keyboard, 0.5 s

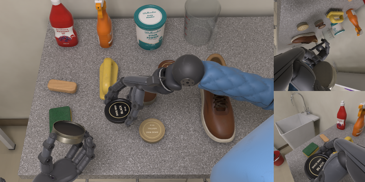R -61 758 429, -47 73 -50, -57 18 80, 69, tips 18 5 124, 28 94 124, 6 88 125, -14 43 56. L -170 680 320, 32 -74 59, -66 -62 -43, 64, tips 18 -8 123, 27 -90 124, 6 -87 124, -16 -82 121. Camera 932, -2 84 54, 100 2 0

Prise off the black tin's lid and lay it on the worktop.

R> a18 f81 s10 i18 q4 l9 x15 thumb -1 -1 0 index 0 1 0 L> a14 s11 x15 thumb -1 2 1 index 0 -1 1
